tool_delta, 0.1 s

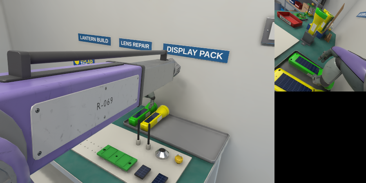R 42 414 863, -5 100 -6, -80 0 60, 50, tips 15 15 122, 23 80 123, 6 80 123, -9 31 78, -18 32 70. Base. Camera 490, 1 37 93, 100 -2 0

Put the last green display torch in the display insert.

R499500525500500500499t500501500i500500500m500500500r499500499l500500500
